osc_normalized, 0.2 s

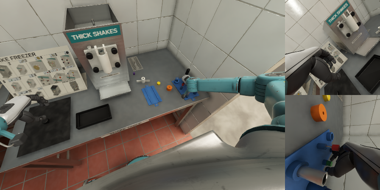R 491 -527 756, 0 -67 -74, 100 0 0, 14, tips 15 26 124, 15 67 125, 7 43 74. L 449 278 969, 31 -5 -95, -94 16 -31, 36, tips 16 -21 124, 24 -72 125, 6 -72 125. Base. Camera 138 -25 1345, 53 -20 -82, -35 -94 0

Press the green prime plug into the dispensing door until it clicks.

[0.001, -0.003, -0.002, 0.000, 0.000, 0.000, 0.65, 0.001, 0.007, 0.000, 0.001, -0.007, 0.000, 0.000, 0.000, 0.000, 0.000, 0.000, 0.000, 0.000, 0.000, 0.000, 0.26, 0.000, 0.000, 0.000, 0.000, 0.000, 0.000, 0.000, 0.000, 0.000, 0.000, 0.000, 0.000]
